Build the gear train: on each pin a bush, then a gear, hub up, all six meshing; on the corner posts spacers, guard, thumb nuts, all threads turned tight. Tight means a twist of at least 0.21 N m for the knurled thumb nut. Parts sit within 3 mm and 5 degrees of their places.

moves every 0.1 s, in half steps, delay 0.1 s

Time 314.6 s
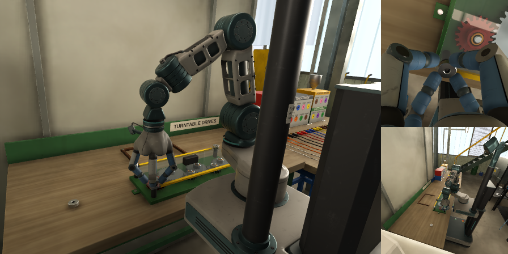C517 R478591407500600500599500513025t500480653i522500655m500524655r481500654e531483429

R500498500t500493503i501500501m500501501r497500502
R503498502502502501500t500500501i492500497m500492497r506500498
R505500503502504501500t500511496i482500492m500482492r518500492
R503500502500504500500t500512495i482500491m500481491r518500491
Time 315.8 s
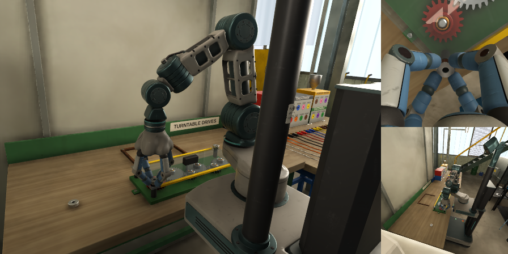C517 R478591408499600500560501420023t500480654i521500655m500521655r481500655e532482429

R501498498500616500500
R501498498499616502500
R501498498499614502500
R500498497497614500500
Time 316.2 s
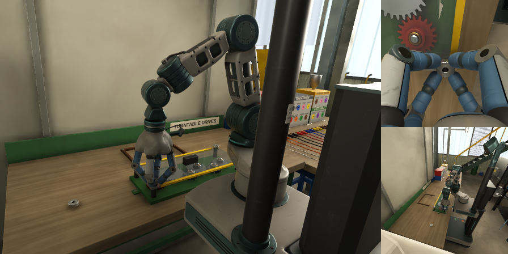C517 R478591408499600501481500402022t500480654i521500655m500521655r481500655e533483428

R500498497498614499500
R500498497500614500500
R498498496499614502500
R498498496499614502500
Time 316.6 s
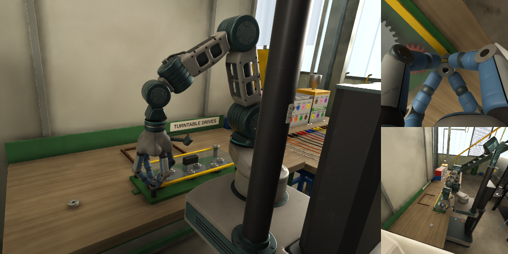C517 R479591408500600501416500446022t500480654i521500655m500521655r481500655e533484428

R497498498499616502500e508506496
R497498498499616502500
R497498498499614502500
R496498499497614500500
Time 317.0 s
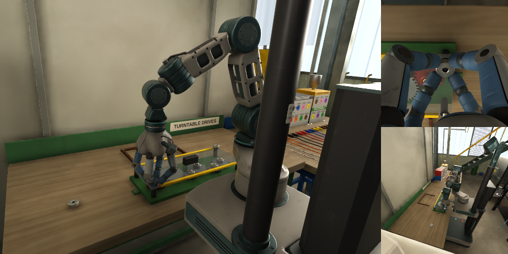C517 R479591408500600501403499526022t500480654i521500655m500521655r481500655e534485427

R496498499499616502500
R496498499499616502500r516500491
R496498499499614502500
R496498499499614502500
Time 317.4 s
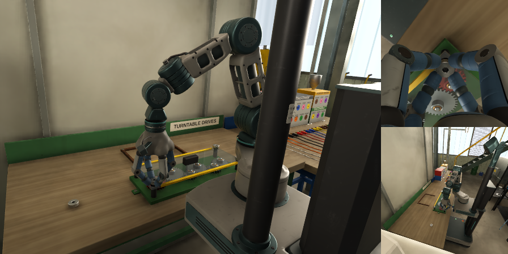C517 R479591407500600500453500588022t500480654i521500655m500521655r481500655e535485427

R497498500499616502500e509508494
R497498500499616502500
R497498500499616502500
R496498502500614500500t500506498
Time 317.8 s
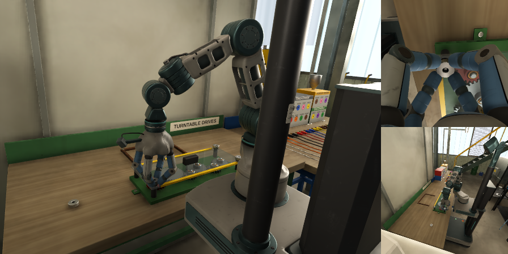C517 R479591407500600500532500595022t500480654i521500655m500521655r481500655e536486426

R497498500500590500500t500503499i492500496m500492496r508500496
R499498502502546501500t500500499i501500500m500499500r501500500
R499498502500510500500t500498500i502500500m500502500r498500500
Rt500496500i504500500m500504500r496500500
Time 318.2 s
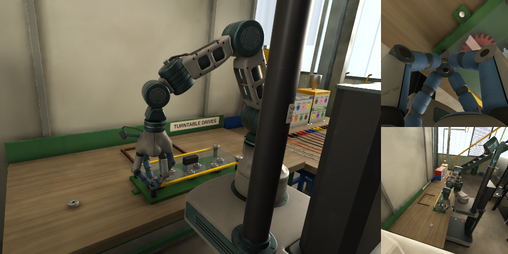C517 R479591407500600500580500560024t500480654i522500655m500522655r480500655e537487426

R499500502500472500500t500496501i504500500m500504500r496500500
R499500502502428501500t500497500
R500500500502396501500t500497500i503500500m500502500r496500500
R500500500500386500500t500495501i504500501m500504501r495500501
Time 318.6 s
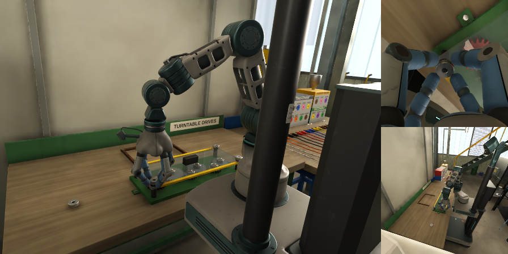C517 R478591407499600500565500576032t500475655i526500655m500526656r476500655e536487426

R502500501500386500500t500495502i504500501m500504501r494500501
R502500501501386498500t500495503i504500502m500504502r495500502
R500500500501384498500i503500502e498500499
R500500500501384498500t500498501m500502501r497500501
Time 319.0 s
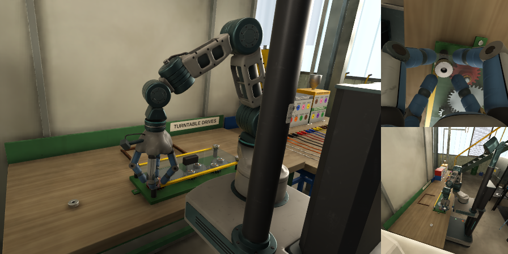C517 R479591408499600500489500599041t500470656i530500656m500530656r470500656e535485427

R503500500500386500500t500499500
R500500500500386500500i501500500m500501500
R498500499500384500500
R500498500502384501500
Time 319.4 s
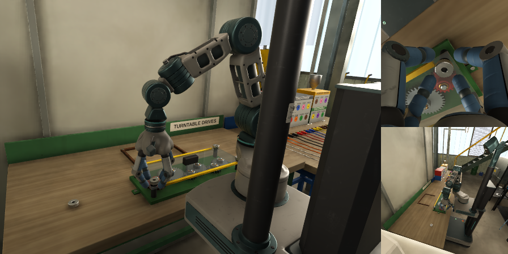C517 R479591408500600500420500559045t500468657i532500657m500532657r468500657e535485427

R500500500502386501500
R500500500500386500500
R500500500501386498500
R500500500503384500500
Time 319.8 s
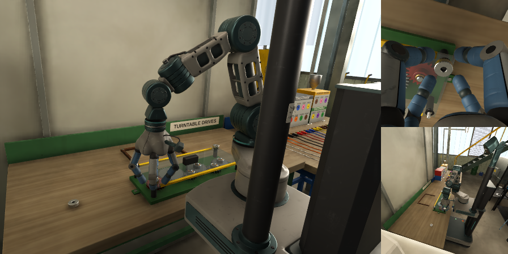C517 R479591407499600500402499481045t500468657i532500657m500532657r467500657e534484428

R500500500503384500500
R500500500500386500500
R500500500500386500500
R500500500502386501500
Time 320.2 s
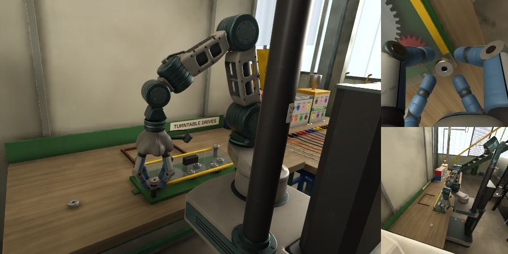C517 R478591407500600500447500415045t500468657i532500657m500532657r467500657e533483428

R500500500502384501500e501502498
R500500500503384500500
R502500501501384498500t500505500i495500500m500495500r504500500
R498500499500386500500
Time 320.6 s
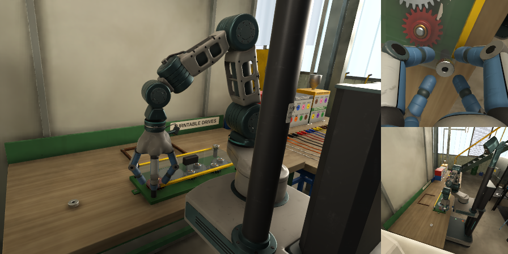C517 R479591408499600500527500404045t500468657i532500657m500532657r467500657e533483428

R500500500500386500500r504500500
R502498501502386501500i498500499m500497499
R500498500502384501500t500506498i491500497m500491497r509500497
R500500500500384500500t500502499i497500499m500497499r503500499
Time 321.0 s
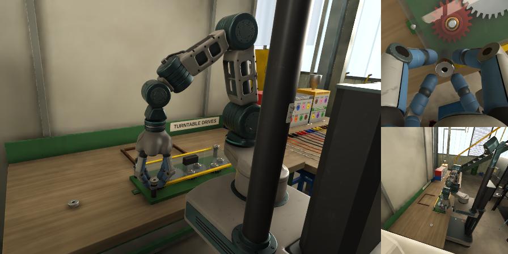C517 R479591408500600500589500454036t500473657i528500657m500528657r471500657e532482429

R500502500500410500500t500505498i492500497m500492497r508500497
R500500500500454500500t500497501i504500502m500504502r497500502
Ri504500502m500505502
Ri505500502m500506502
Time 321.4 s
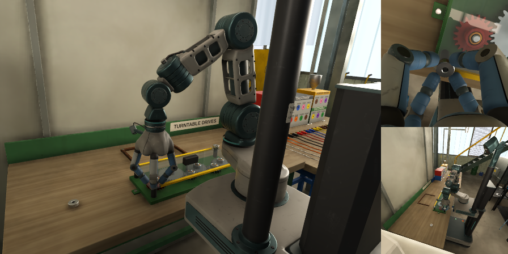C517 R479591407500600500599500513027t500477656i523500655m500523656r477500655e532482429

Rm500503501
Rt500504500i496500500m500495500r505500500
Rm500495500
R502502501501502498500t500504500m500494500
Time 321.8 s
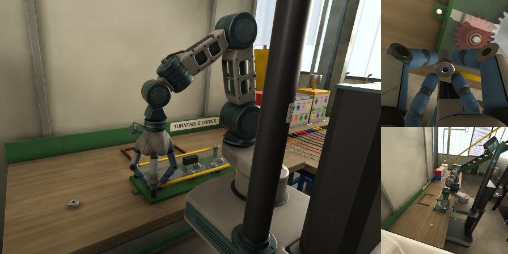C517 R478591407500600500599500514035t500474657i527500657m500527658r474500658e532482429

R502502501501504498500t500504500i495500500m500494500r505500500
R500500500500512500500t500504500i496500500m500494500r505500500
R500500500500548500500t500499500i496500500m500499499r500500499
R500500500500588500500t500503498i495500497m500493496r506500497
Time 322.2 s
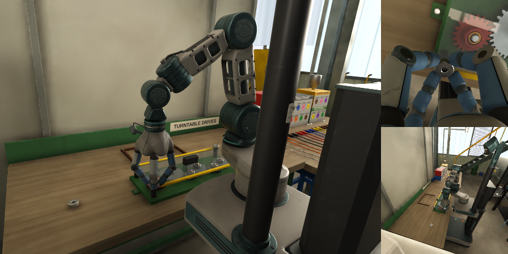C517 R479591408500600500600500510025t500478658i522500658m500522659r479500658e532482429

R500502500500610500500t500509495i487500493m500485492r514500492e507506497
R500500500502616501500t500515493i480500488m500477488r523500488
R500500500502616501500i479500488m500476487r523500488
R500500500500616500500i480500489m500477488
